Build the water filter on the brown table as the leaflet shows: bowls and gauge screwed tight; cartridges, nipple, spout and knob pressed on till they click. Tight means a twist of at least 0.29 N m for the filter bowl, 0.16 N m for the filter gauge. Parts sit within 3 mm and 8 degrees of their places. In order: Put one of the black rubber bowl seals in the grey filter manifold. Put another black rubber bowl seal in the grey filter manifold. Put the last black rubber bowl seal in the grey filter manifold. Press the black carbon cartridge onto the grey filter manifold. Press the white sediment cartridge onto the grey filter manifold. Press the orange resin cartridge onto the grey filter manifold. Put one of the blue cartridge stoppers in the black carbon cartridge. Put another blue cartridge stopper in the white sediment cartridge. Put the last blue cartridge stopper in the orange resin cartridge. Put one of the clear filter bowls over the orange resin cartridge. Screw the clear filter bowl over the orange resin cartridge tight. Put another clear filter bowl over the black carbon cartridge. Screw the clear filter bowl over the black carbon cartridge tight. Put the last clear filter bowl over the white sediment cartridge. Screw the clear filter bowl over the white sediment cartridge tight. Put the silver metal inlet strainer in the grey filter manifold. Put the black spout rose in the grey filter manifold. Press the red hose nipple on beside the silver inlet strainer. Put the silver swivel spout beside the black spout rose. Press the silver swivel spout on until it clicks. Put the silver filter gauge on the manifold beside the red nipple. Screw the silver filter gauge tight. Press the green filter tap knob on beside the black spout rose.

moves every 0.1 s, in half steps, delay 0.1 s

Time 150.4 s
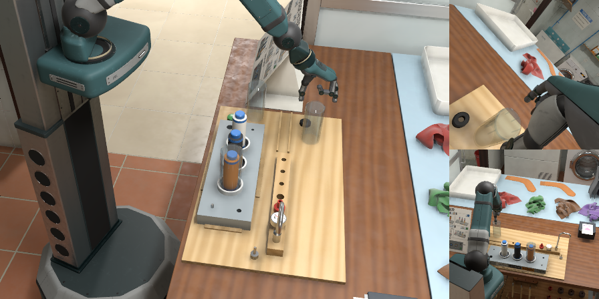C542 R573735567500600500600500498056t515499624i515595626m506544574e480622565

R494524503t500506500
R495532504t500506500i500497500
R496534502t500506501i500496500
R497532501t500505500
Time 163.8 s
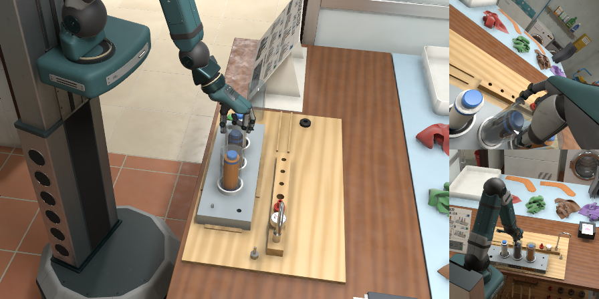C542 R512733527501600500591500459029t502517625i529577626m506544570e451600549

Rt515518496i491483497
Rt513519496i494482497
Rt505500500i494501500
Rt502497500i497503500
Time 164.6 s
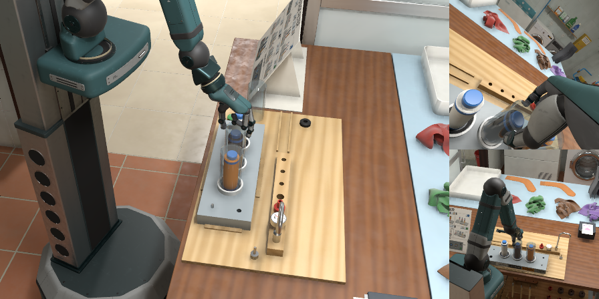C542 R512733527500600500591500459039t516511625i514585626m506544570e451600549

Rt478508499i521491500
Rt488510499i512490500
Rt500515500i500487499
Rt509519501i492483498
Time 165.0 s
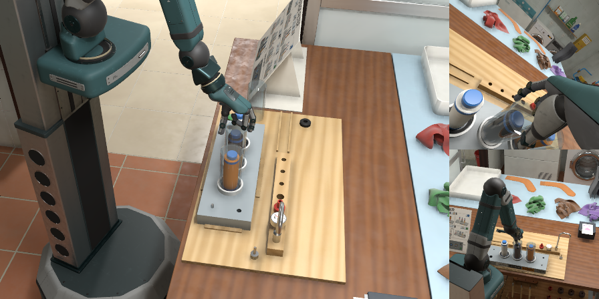C542 R512733527500600500591500459029t492517624i538577626m506544570e451600549

Rt511520501i491483497
Rt514514501i491486497
Rt515513500i490486497
Rt516513500i489486497
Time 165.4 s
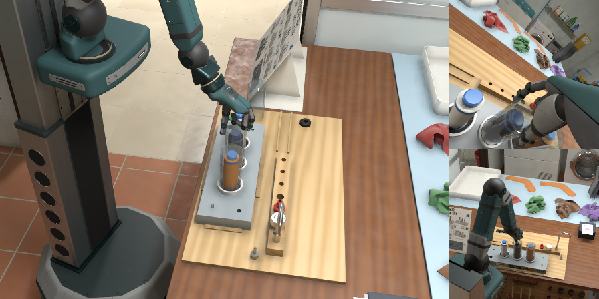C542 R512733527501600500591500459024t495520625i536574626m506544570e451600549

Rt516513498i489487497
Rt516515497i488486496
Rt517516497i489485497
Rt516517496i490484497
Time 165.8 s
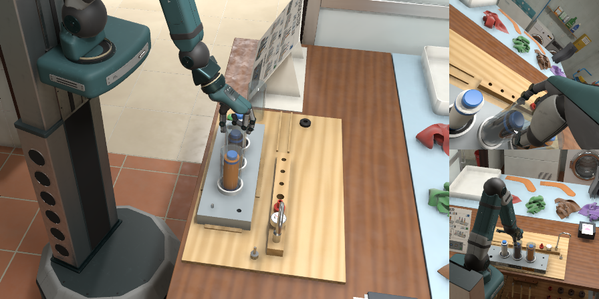C542 R512733527501600500591500459031t506516625i525579626m506544570e452600549

Rt513518496i492483497
Rt510519496
Rt503498500i496502500
Rt501495500i499505500
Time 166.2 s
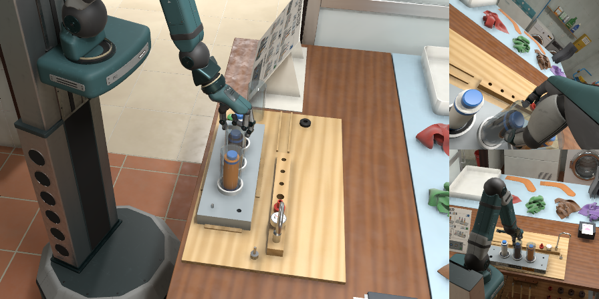C542 R512734526501600500591499459033t518515625i513581625m506544570e452600549

R498498499t497495500i502504500
Rt489498500i510501500
Rt480503499i519497500
Rt477508499i522492500
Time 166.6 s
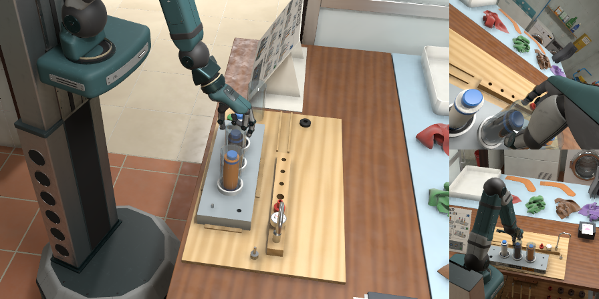C542 R512733526500600500591500459040t511510625i519585626m506544570e451600549

Rt483510499i516491500
R500500500t495512500i505488500
Rt506517501i495485499
Rt511519501i491482497
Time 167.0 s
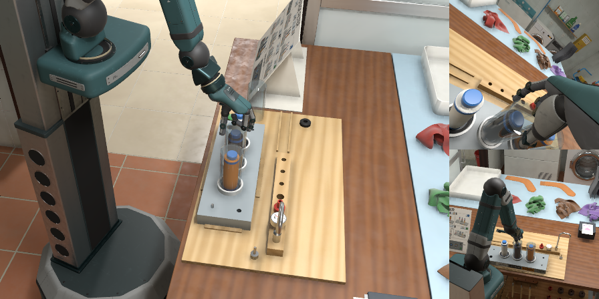C542 R512733526500600500591500459024t492520624i538574626m506544570e451600549

Rt514514501i491486497
Rt515513501i491486497
Rt516512500i490487497
Rt516513499i489487497
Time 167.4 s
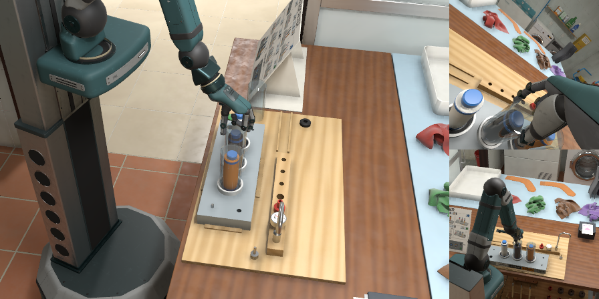C542 R512733526501600500591500459024t496520625i535574626m506544570e451600549

Rt517514498i488486497
Rt517514497i488486497
Rt517516497i489484497
Rt515518496i491483497
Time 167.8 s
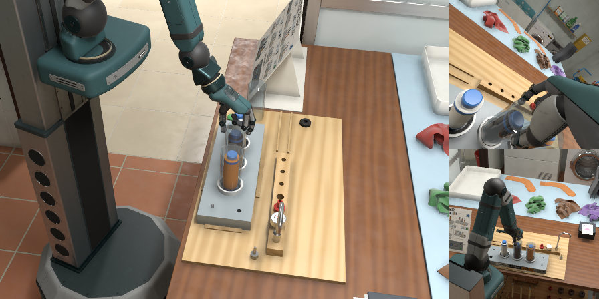C542 R512733526500600500591500459032t507515625i523580626m506544570e452600549

Rt512519496i494482497
Rt505500500i496501500
Rt502496500i498504500
Rt500496500i500504500
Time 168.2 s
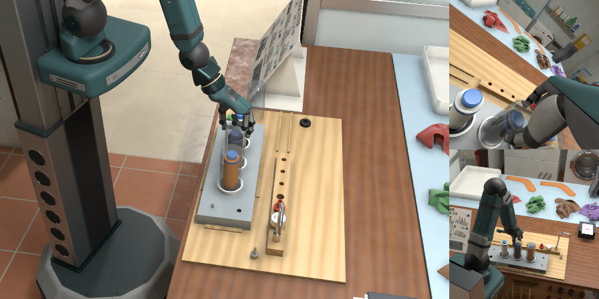C542 R512733526501600500591500459035t517513625i513582626m506544570e452600549

Rt493497500i506502500
Rt484501500i516499500
Rt477506499i522494500
Rt479509499i520491500
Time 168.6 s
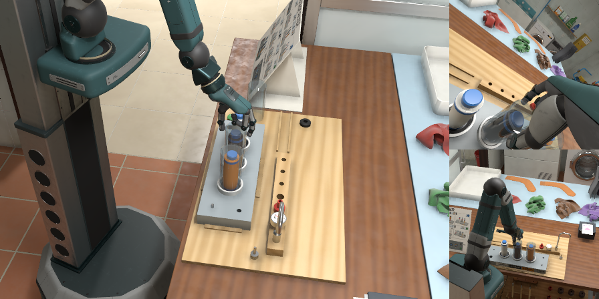C542 R512733526500600500591500459037t503512625i528583626m506544570e451600549

Rt490511499i510489499
Rt503515501i499486499
Rt511519501i492483498
Rt515514502i491485498
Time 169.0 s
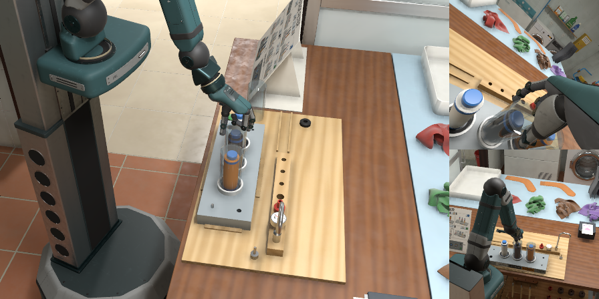C542 R512733526500600500591500459024t493520624i538573625m506544570e451600549

Rt514514501i490486498
Rt515513500i490486497
Rt515513499i489486497
Rt516514498i488486497
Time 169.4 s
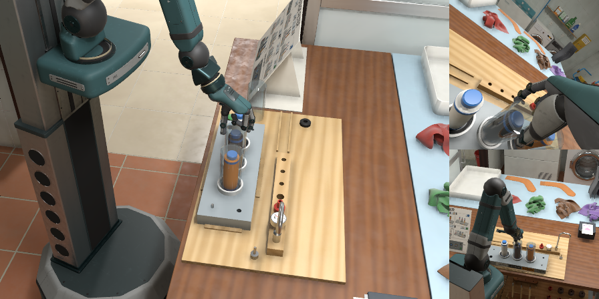C542 R512733526501600500591499459025t498519625i534575626m506544570e451600549

Rt517514497i488486496
Rt517516497i489485497
Rt516518497i491484497
Rt514519496i493482497
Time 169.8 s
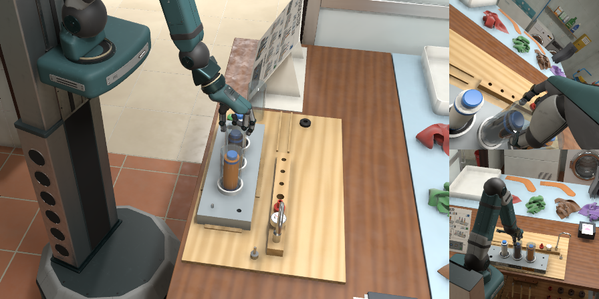C542 R512733526501600500591499459033t510515625i521580626m506544570e452600549

Rt506500499i494500500
Rt503498499i497502500
Rt501496500i499504500
Rt496497500i503503500
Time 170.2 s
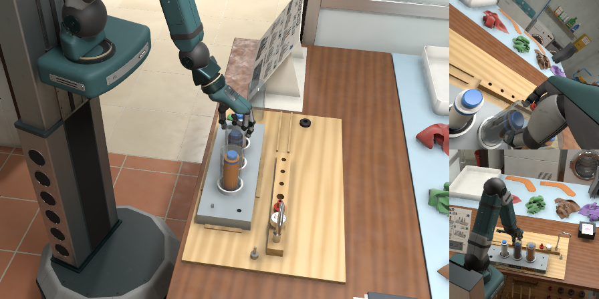C542 R512733526501600500591500459036t518513624i513583626m506544570e452600549

Rt487499500i512500500
Rt478504500i520496500
Rt478508499i522492500
Rt485510499i514491500
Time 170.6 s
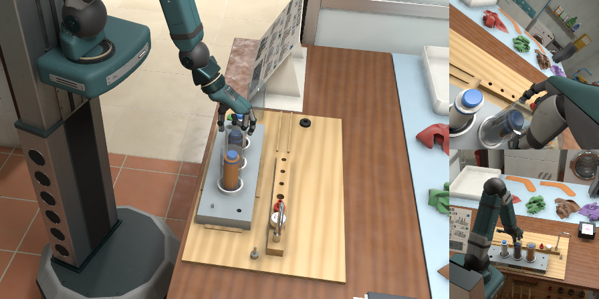C542 R512733526500600500591500459037t501512625i529583626m506544570e451600549

Rt498513500i503487499
R500502500t508518501i494483498
Rt512519501i491482497
Rt514514501i491486497
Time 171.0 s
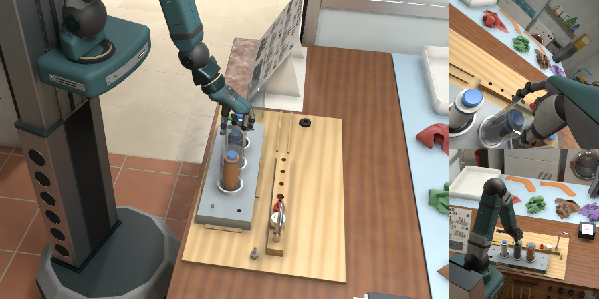C542 R512733526500600500591500459023t493521624i538573626m506544570e452600549

Rt515513500i490486497
Rt516512500i489487497
Rt517513499i488487497
Rt517514498i488487497
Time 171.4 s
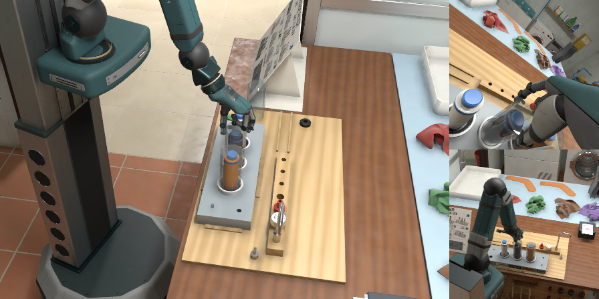C542 R512733526501600500591500459026t498519625i533576626m506544570e452600549

Rt518515497i488486497
Rt517517496i489484497
Rt514518496i491482497
Rt511519496
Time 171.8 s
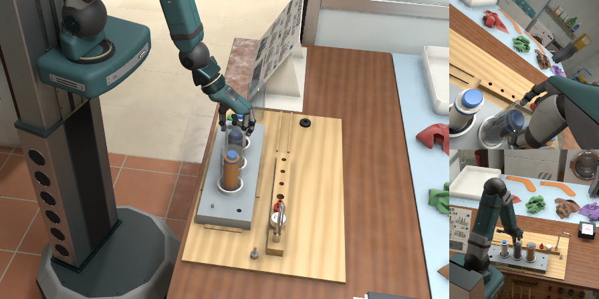C542 R512734526501600500591500459033t513514625i519581626m506544570e452600549

Rt503499500i496501500
Rt500496500i498504500
Rt498496500i501504500
Rt491497500i508502500
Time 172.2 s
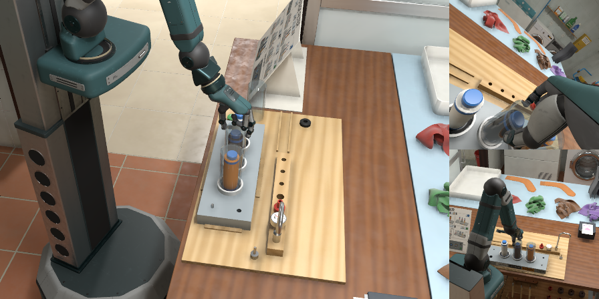C542 R512734527500600500591500459037t518512625i513584625m506544570e452600549

Rt482502500i518498500
Rt477507499i523493500
Rt481510499i518491500
Rt492512500i507489500
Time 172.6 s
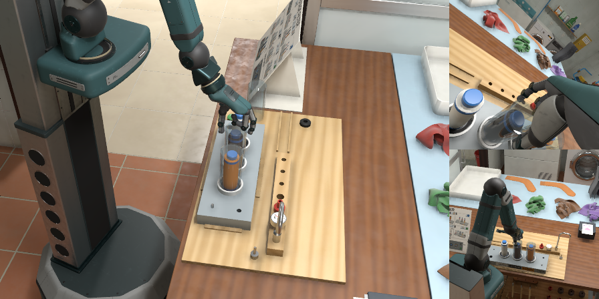C542 R512734526500600500591500459031t494516624i536579626m506544570e452600549

Rt504516501i496485499
Rt511519501i491482498
Rt515515501i491485497
Ri491486497
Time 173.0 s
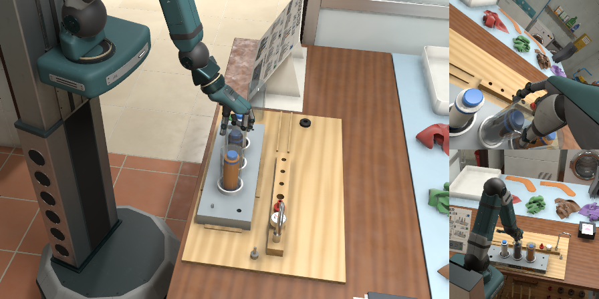C542 R512734527500600500591500459023t494521624i537574626m506544570e452600549

Rt516513500i490486497
Rt516513499i489487497
Rt517514498i488487497
Rt517515497i488486496
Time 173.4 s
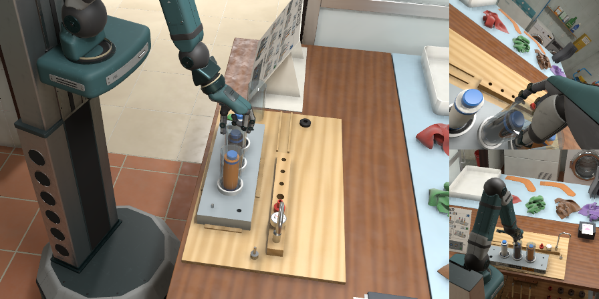C542 R512734526501600500591500459028t500518625i531576626m506544570e452600549

Rt517517497i489485497
Rt515518496i491483497
Rt512519496i493482497
Rt504500499i494500500
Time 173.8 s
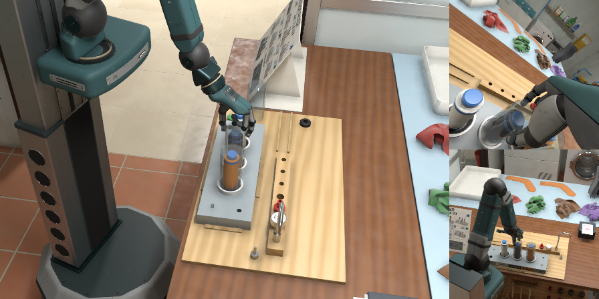C542 R512734526500600500591500459033t515514625i517581626m506544570e452600549

Rt502497499i497503500
Rt500496500i499504500
Rt495497500i505503500
Rt486500500i514500500
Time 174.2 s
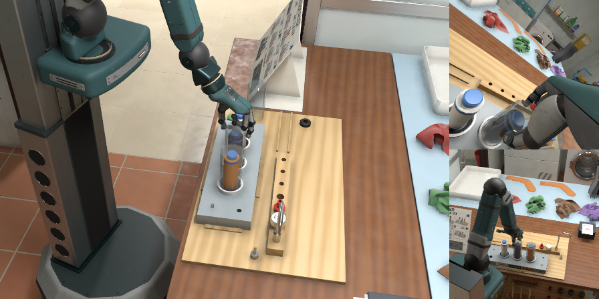C542 R512734527500600500591500459039t518511624i513584625m506544570e452600549

Rt478505500i522495500
Rt478509499i521491500
Rt487511499i512490500
Rt500515500i500487499
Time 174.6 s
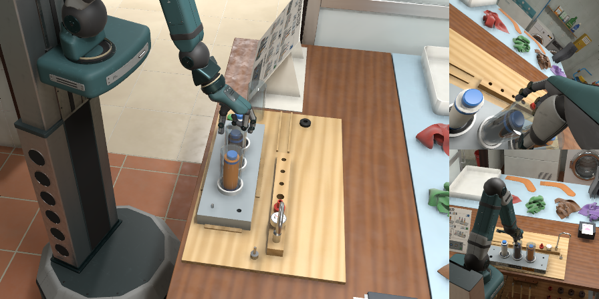C542 R512734526500600500591500459031t494515624i537579626m506544570e452600549

Rt509518501i492483498
Rt512519501i491483497
Rt514513501i491486497
Rt515513500i490487497
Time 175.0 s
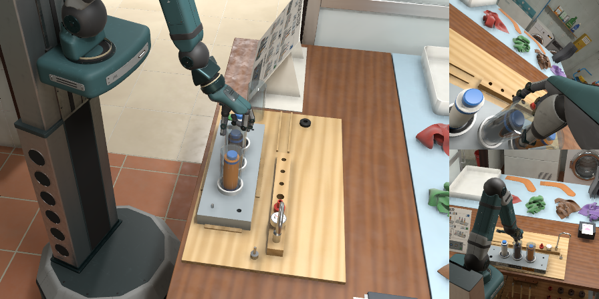C542 R512734527500600500591500459022t493522624i537573626m506544570e452600549

Rt517512500i489487497
Rt517513499i489487497
Rt517514498i488486497
Rt517516497i488485497
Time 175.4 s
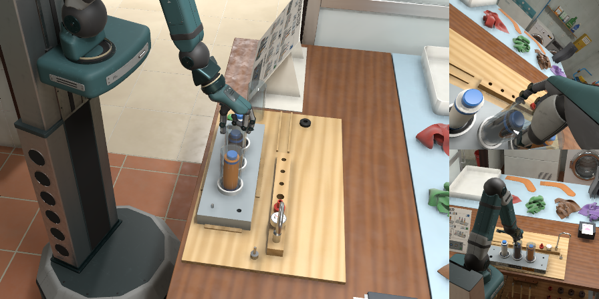C542 R512734526500600500591500459029t502517625i529577626m506544570e452600549

Rt516518496i489484497
Rt514519496i492483497
hold
Rt503498499i497502500
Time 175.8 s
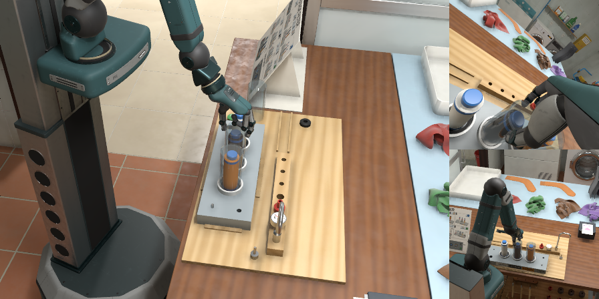C542 R512734526500600500591500459033t517514625i515581625m506544570e452600549

Rt500495499i498505500
Rt497496500i502504500
Rt489498500i510502500
Rt480503500i519497500
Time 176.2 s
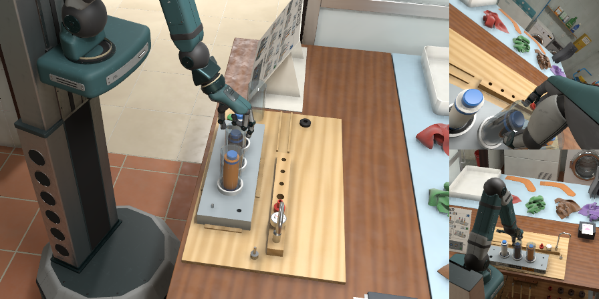C542 R512734527500600500591500459039t516510624i514585625m506544570e452600549

Rt477508499i522492500
Rt483510499i516490500
Rt495513500i505488499
Rt506517501i495485498
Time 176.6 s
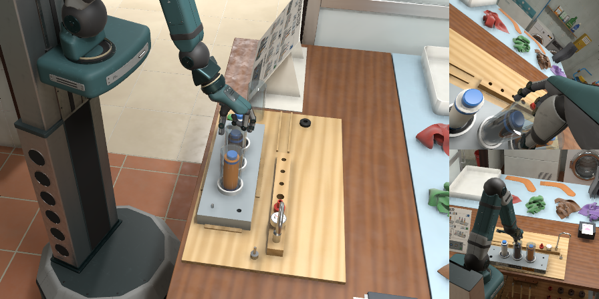C542 R512734526500600500591500459028t492518624i538577626m506544570e452600549

Rt511519501i491483497
Rt514513501i491486498
Rt515513501
Rt516512500i490487497
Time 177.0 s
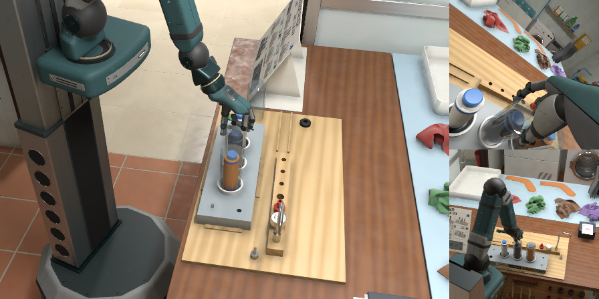C542 R512734527500600500591500459023t495521625i536574626m506544570e452600549

Rt516513499i489487497
Rt517514498i488487497
Rt517515497i488486497
Rt517517496i489485497
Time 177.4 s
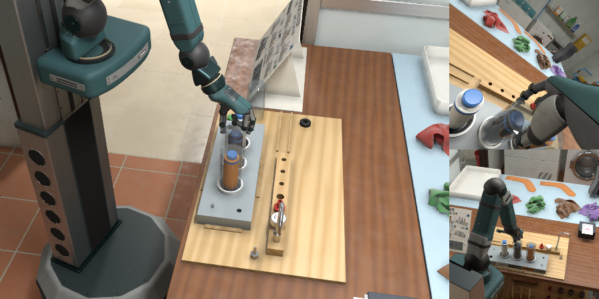C542 R512734526500600500591500459030t504516625i527578626m506544570e452600549

Rt515518496i491483497
Rt512519496i494482497
Rt504500500i495501500
Rt501496500i498504500
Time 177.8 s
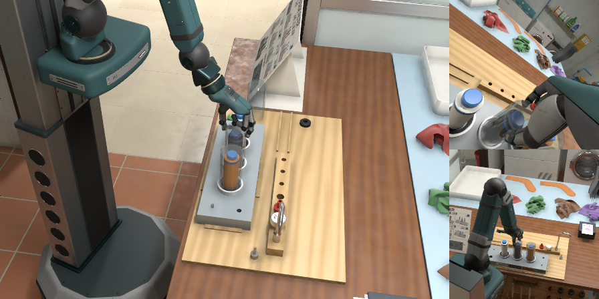C542 R512734526501600500591499459033t517515625i514581625m506544570e452600549

Rt499496500i500504500
R500500500t493497500i507503500
Rt484501499i516499500
Rt477506499i522494500
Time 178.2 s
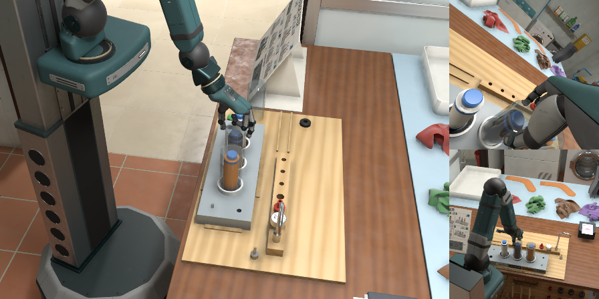C542 R512734527500600500591500459039t514510625i517585626m506544570e452600549

Rt480509499i520491500
Rt490511500i510490500
Rt503515501i499486499
Rt510519501i491482498
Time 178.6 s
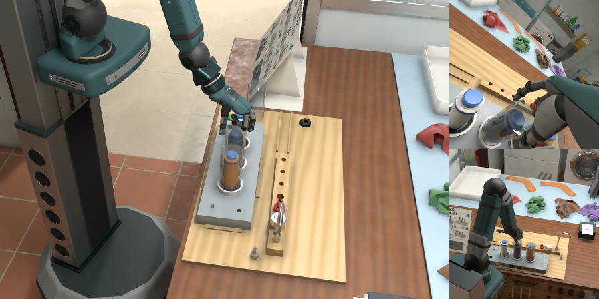C542 R512734527500600500591500459024t492520624i538573626m506544570e452600549

Rt515515502i491486498
Rt514514501
Rt515513500i490487497
Rt515514499i489487497
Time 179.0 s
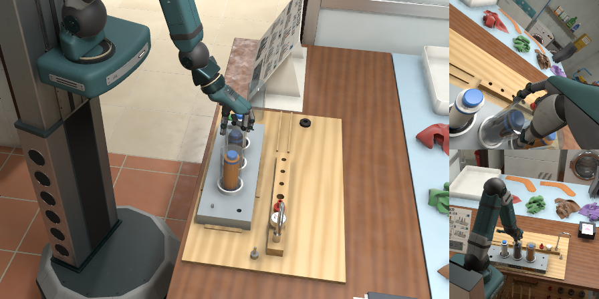C542 R512734527500600500591500459024t496520625i535574626m506544570e452600549

Rt516514498i488487497
Rt517515497i489486496
R498500499t517516497i489485497
Rt515518496i490484497
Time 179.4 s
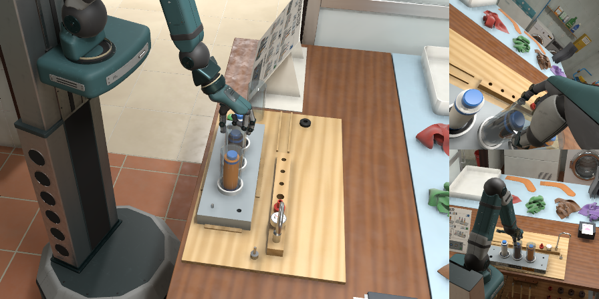C542 R512734527501600500591500459031t506515625i525579626m506544570e452600549

Rt513519496i492483497
Rt505500500i494501500
Rt502497500i497503500
Rt501495500i500504500
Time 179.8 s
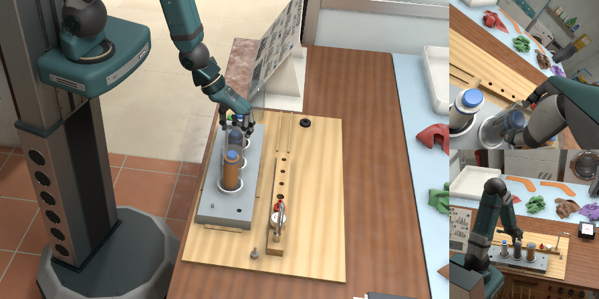C542 R512734526501600500591499459035t517514625i513582626m506544570e452600549

Rt497497500i504503500
Rt488499500i513500500
Rt479504499i520496500
Rt478508499i522492500
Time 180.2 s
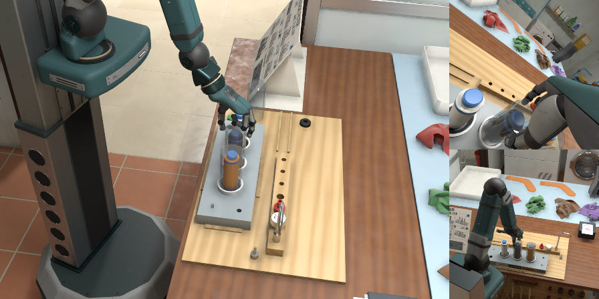C542 R512734526500600500591500459039t510510625i521585626m506544570e452600549

Rt485510499i514491500
Rt497513500i502488499
Rt507518501i493483498
Rt512519500i491482497
